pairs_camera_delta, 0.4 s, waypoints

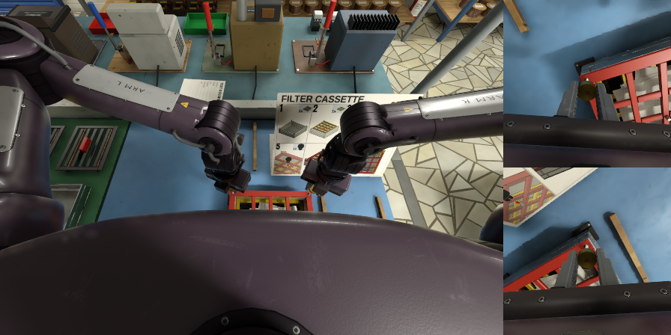R 191 66 578, 0 43 90, 89 42 -19, 25. L -61 60 581, 0 42 91, 91 38 -18, 23. Base. Camera 669, 0 -42 -91

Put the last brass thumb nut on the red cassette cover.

R: position x=-3 y=+13 z=+20 rotation rx=+0.2 ry=-1.1 rz=-2.4 grip=-25 | L: position x=-2 y=+13 z=+20 rotation rx=-0.2 ry=-0.2 rz=-0.7 grip=-23 | base forward=+0 left=+0 turn_left=+0.0
